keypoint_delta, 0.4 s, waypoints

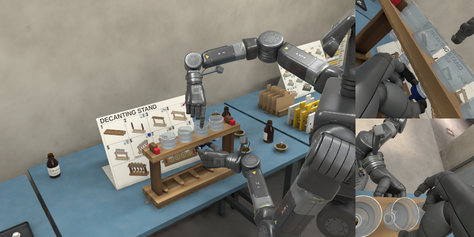R 59 634 1228, -1 100 1, 5 1 -100, 44, tips 15 6 124, 15 87 125, 7 44 74, -10 41 65, -21 39 59. L 65 745 1224, -37 2 93, 93 2 37, 14, tips 16 -26 124, 16 -66 125, 6 -45 63, -10 -43 56, -22 -42 51. Base. Camera 910, -2 45 89, 100 4 0

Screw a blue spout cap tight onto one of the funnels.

R499501499455500476548499523t500499500i500500500m500500500r500499502l500500500 L499500499488500495514500506t501481495i502518494m500500500r500500500l500500500 B500500500
